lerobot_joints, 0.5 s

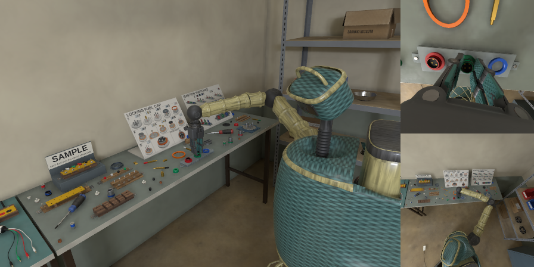R joints 116 47 70 103 107 86 -105, 740 -220 51, 0 0 -100, -38 -92 0, 25. Torso joints 400. Base. Camera -51 908 735, 52 -76 -39, -84 -54 -6
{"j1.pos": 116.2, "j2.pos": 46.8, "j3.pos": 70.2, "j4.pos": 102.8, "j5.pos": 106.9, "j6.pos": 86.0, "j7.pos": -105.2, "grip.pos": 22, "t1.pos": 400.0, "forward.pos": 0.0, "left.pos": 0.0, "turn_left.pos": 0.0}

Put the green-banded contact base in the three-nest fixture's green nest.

{"j1.pos": 115.6, "j2.pos": 46.9, "j3.pos": 69.8, "j4.pos": 103.3, "j5.pos": 106.3, "j6.pos": 85.3, "j7.pos": -104.9, "grip.pos": 17, "t1.pos": 400.0, "forward.pos": 0.0, "left.pos": 0.0, "turn_left.pos": 0.0}
